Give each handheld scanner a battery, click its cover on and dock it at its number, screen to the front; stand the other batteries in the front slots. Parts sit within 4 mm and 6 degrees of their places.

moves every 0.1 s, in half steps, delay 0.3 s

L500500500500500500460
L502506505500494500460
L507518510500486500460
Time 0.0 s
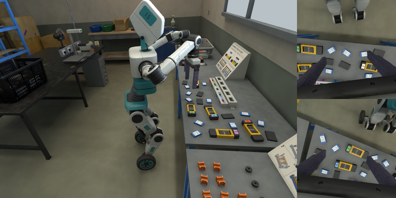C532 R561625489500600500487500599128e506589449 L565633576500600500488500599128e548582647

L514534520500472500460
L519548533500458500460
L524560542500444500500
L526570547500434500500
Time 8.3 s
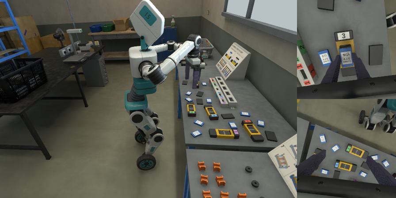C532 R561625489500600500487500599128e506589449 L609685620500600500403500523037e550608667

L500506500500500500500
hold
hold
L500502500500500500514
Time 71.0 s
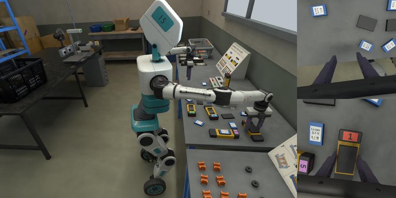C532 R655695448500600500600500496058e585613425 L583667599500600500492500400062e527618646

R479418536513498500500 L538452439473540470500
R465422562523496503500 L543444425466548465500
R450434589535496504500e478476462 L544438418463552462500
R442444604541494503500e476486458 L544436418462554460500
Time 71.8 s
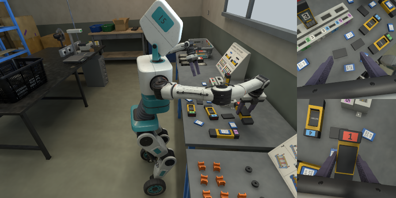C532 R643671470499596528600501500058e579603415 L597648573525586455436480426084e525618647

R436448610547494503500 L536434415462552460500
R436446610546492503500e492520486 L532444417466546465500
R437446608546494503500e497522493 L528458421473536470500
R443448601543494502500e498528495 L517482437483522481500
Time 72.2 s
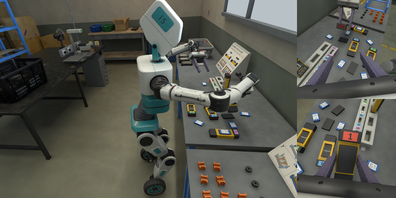C532 R630660494496581558600501505058e574607408 L606634555521560423408486464084e531624643

R448454588538494502500e501528502 L508500455492510493500
R460464567528496503500 L504504476
R474476545519498502500 L501502493499500498500
R488486523512500501500
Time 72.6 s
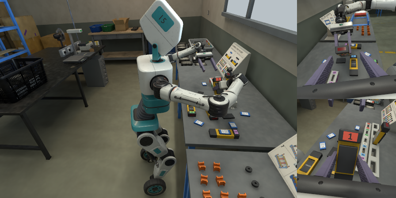C532 R618651514492562578600501510058e573611405 L610626541511543411401499487084e544630634

hold
hold
L501506488
R500500500 L504512474
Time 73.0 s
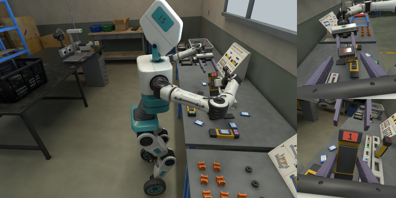C532 R612645524490549587599500512058e573615406 L611627538511542410401500488084e545631633

L505518458
L507522453
L505520458501500502500
L504514470501500502460
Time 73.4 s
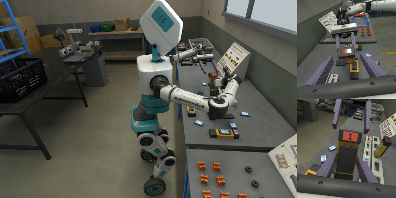C532 R612645524490549587599500512058e573615406 L611629535511542410401500488084e546632632

L501506484500498500460
L499504494499498498460
L500502500500500500460
L500500500500500500460
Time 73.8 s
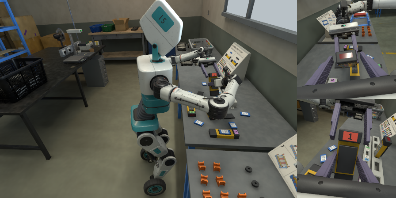C532 R612645524490549587599500512058e573615406 L612632526510543410401499489084e550634628

L500500500500500500490
L500500500500500500490
L500500500500500500490
hold
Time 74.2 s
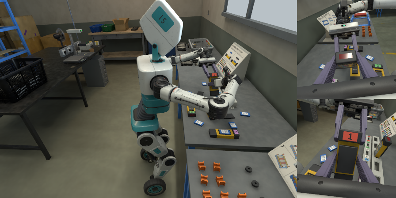C532 R612645524490549587599500511058e573615406 L612633526511542410401500488059e550634628

hold
hold
hold
R500498500500500500525
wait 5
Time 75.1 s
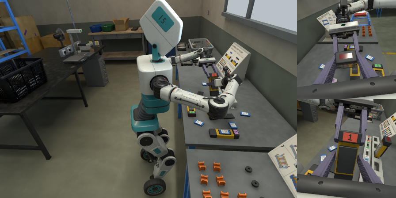C532 R612645524490549587599500511067e573615406 L612633526511542410401499488059e550634628

R500502500
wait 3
R500492485 L501506517500498500500
R504482465 L506512537501494502500
R509478443496500500500 L524512562504484505500
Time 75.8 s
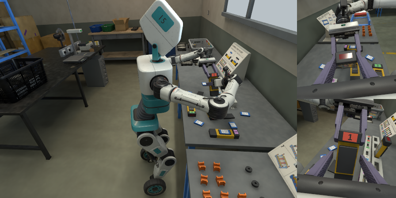C532 R612645524490549587599500511083e573615406 L612633526511543410401500488059e550634628

R515484427488500499500 L545508580508474507500
R523512415473504499500 L558506594509464511500e474470529
R529544410460506499473 L566506602510458513500e478462528
R533570408448508497500e502466504 L570504606512456512500e483466521
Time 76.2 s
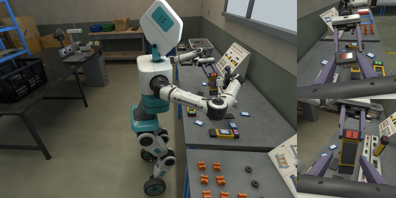C532 R613642517490550586599500511083e571614403 L614635533515545412402498482059e546634631

R536582406442508498500e508466512 L571504608515454513500
R536586406439508497500e517468523 L570504609513454514500
R536586406437508498500 L570504609513454514500
R536584406437510498500 L568504610513452514500
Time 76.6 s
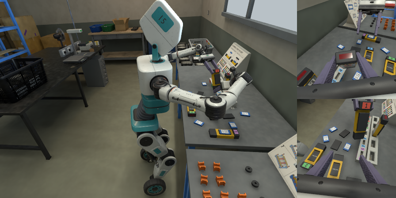C532 R619650498494572570600502507073e568608400 L629637555535554424412492454059e542627637

R535582409441510496500 L567502608515452513500
R530576421450508496500 L565502609515454513500
R524568436459506497500 L565504609514454511500
R515554460473502499500 L563506610514454511500
